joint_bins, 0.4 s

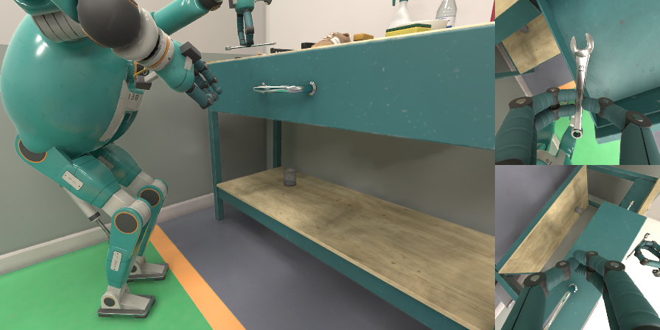R joints 44 119 -58 104 22 54 22, 445 -379 578, 41 80 -44, -25 56 79, 0, tips 0 -6 144, 12 2 146, -12 2 146. L joints 142 20 -82 61 -76 101 -9, 520 -97 693, 7 15 -99, 16 -98 -14, 5, tips 0 14 130, 12 -9 131, -12 -9 131. Torso joints 337. Camera 525 -944 599, -2 95 -30, 100 1 -3

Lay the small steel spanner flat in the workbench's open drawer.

128 128 128 128 128 128 128 0 128 128 128 128 128 128 128 128 128 117 86 130 34 124 111 81 0 128 128 128 128 128 128 128 128 128 128
